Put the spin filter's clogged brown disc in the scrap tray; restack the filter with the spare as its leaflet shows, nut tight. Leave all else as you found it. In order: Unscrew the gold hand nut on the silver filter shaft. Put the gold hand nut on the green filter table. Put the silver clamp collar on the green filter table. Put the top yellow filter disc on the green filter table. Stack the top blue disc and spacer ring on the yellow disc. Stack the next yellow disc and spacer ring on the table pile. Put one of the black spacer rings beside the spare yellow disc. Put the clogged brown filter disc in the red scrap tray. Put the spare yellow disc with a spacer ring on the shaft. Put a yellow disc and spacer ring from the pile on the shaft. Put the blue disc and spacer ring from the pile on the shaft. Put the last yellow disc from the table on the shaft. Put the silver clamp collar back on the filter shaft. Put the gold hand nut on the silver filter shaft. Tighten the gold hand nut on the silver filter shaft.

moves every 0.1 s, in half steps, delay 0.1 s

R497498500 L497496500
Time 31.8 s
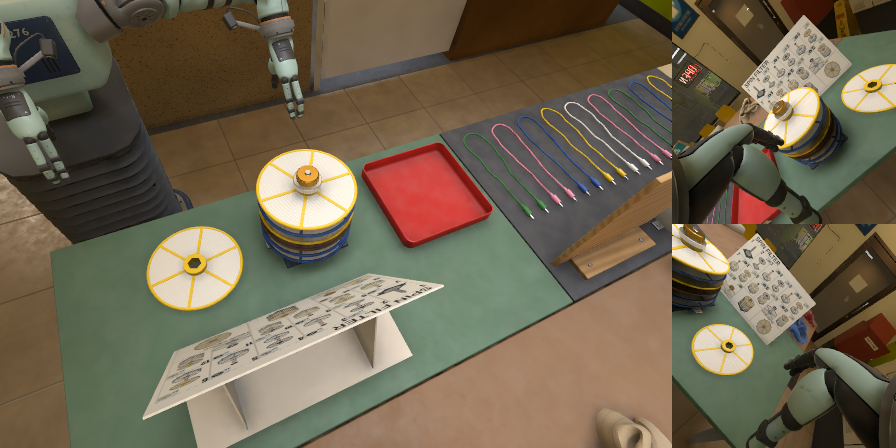C557 R395630365500600500548500412081t513490603i518589604m503590605e335563334 L487633414500600500452500588081t513510603i518411604m503411605e467619501

B500502499
B499508498
B497516496
R503496506 B496525494
B495532492
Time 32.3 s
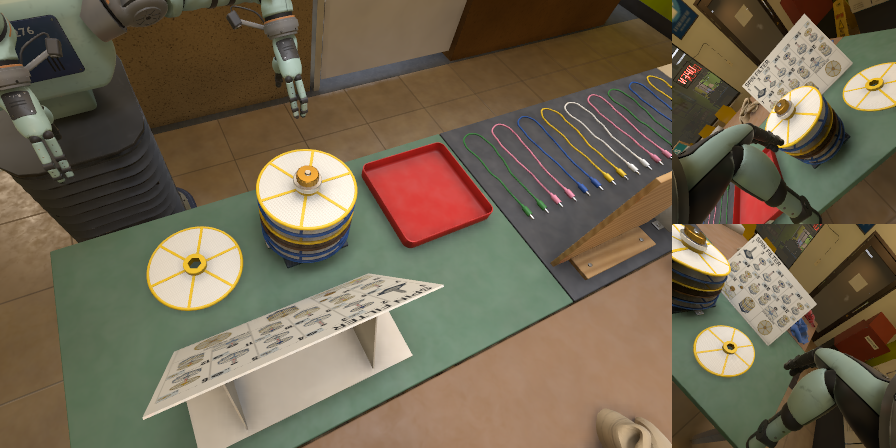C557 R397630366500600501547500412081t513490603i518589604m503590605e337563336 L489633414500600500453500588081t513510603i518411604m503411605e470619503

B495539490
B494546488
B493552486
L500498503 B492556485
B491560484
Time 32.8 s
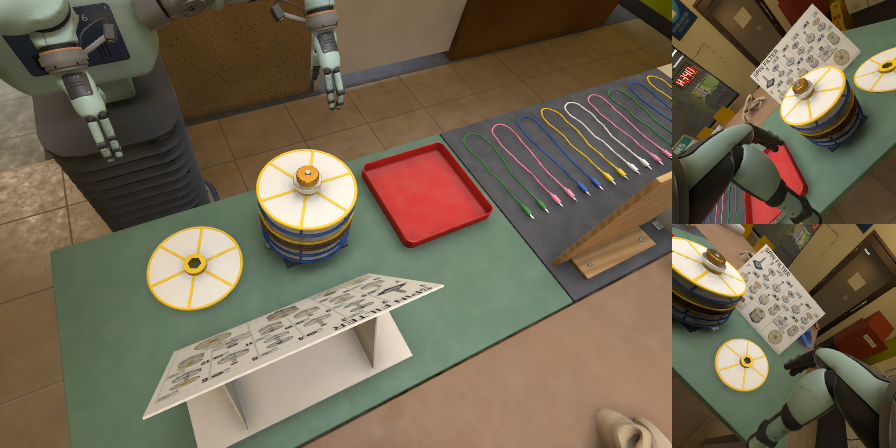C557 R415630380500600500543500410081t513490603i518589604m503590605e352563351 L510633424500600500457500590081t513510603i518411604m503411605e492619511

B491564484
B491567483
B491568482
B491568482
B491567483
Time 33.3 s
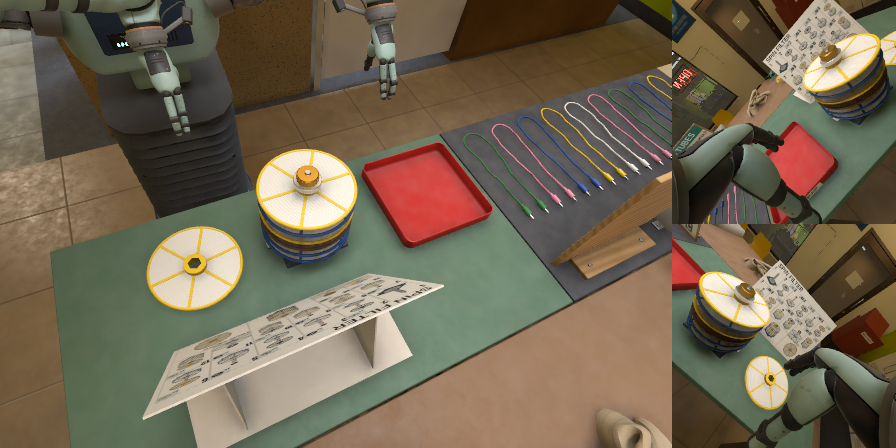C557 R442630397500600500537500407081t513490603i518589604m503590605e375563372 L540633435500600500463500593081t513510603i518411604m503411605e526619523

B491566483
B491564483
B492560484
B492555486
B493550487
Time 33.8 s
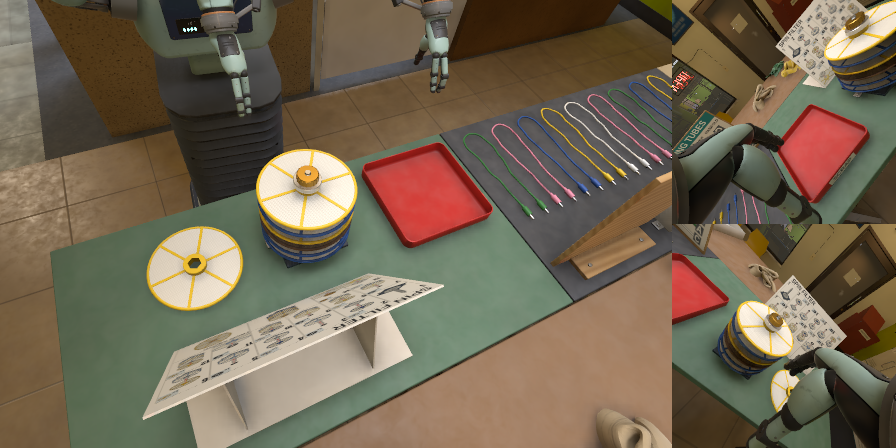C557 R468630412500600500531500405081t513490603i518589604m503590605e400563391 L568633443500600500469500595081t513510603i518411604m503411605e561619532

B494544489
B495537490
B495530492
B496523494
B498515496
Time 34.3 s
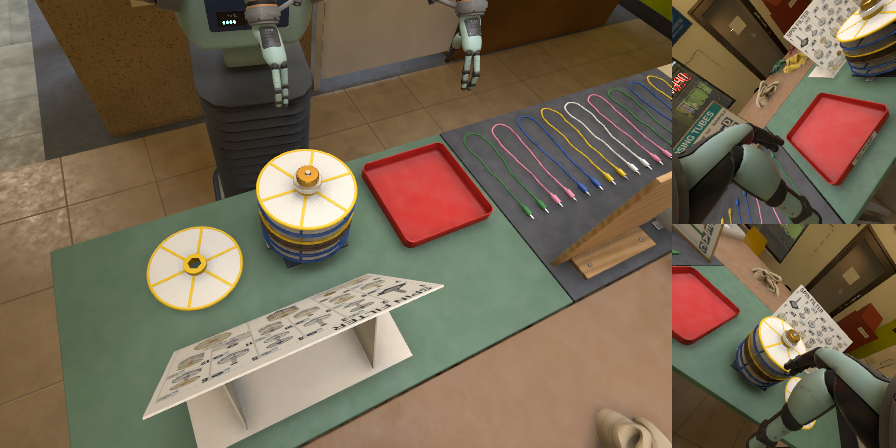C557 R485630420500600500527500404081t513490603i518589604m503590605e417563403 L586633448499600500473500596081t513510603i518411604m503411605e583618537

B500507498
hold
hold
hold
hold
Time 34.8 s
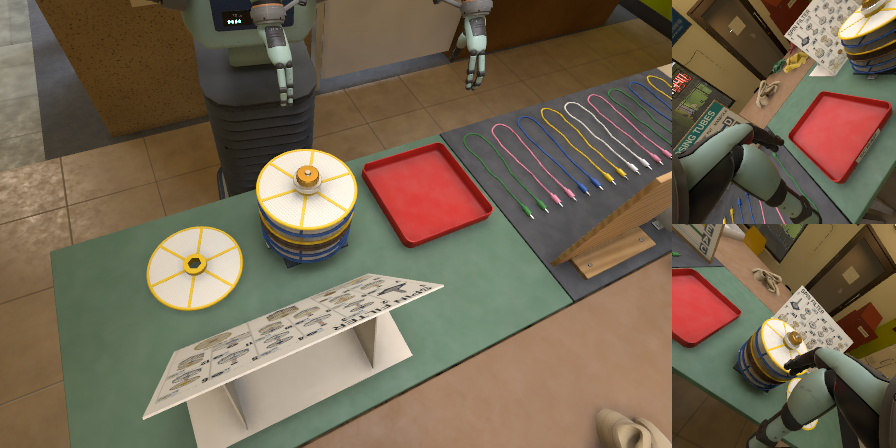C557 R486630420500600500527500404081t513490603i518589604m503590605e420563404 L587633447500600500474500596081t513510603i518411604m503411605e588618537

hold
hold
hold
hold
hold
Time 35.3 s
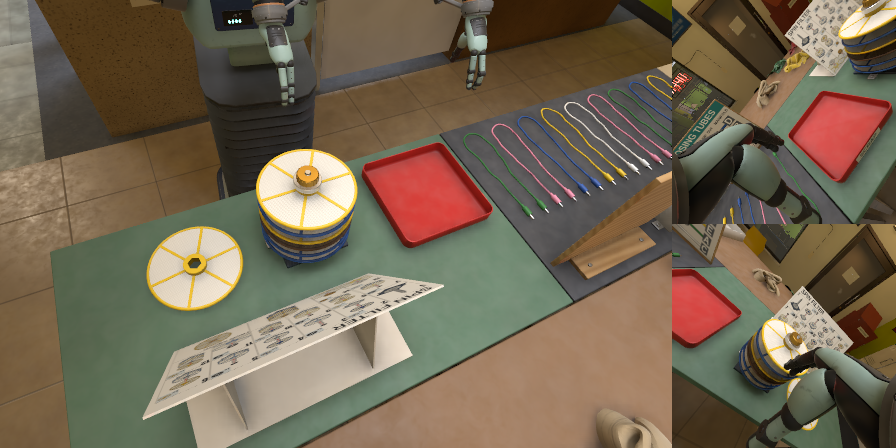C557 R487630421500600500527500404081t513490603i518589604m503590605e421563405 L588633448500600500474500596081t513510603i518411604m503411605e587619537

hold
L497498500499500501500
L497500491498502504500
L494502479497502511500e508516482
L490506466494504517500e511528465
